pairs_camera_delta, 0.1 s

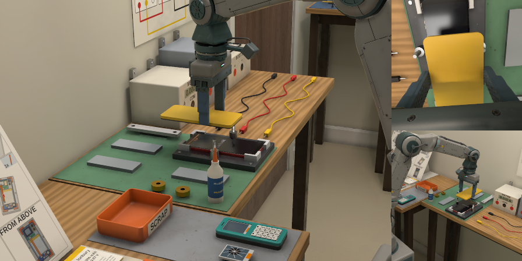R 34 -38 1279, 2 93 37, -41 35 -84, 74. Base. Camera 539, -2 -93 -37

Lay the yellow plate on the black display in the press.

position x=+40 y=+13 z=-4 rotation rx=-0.1 ry=+0.1 rz=-0.2 grip=-10 | base forward=+0 left=+0 turn_left=+0.0
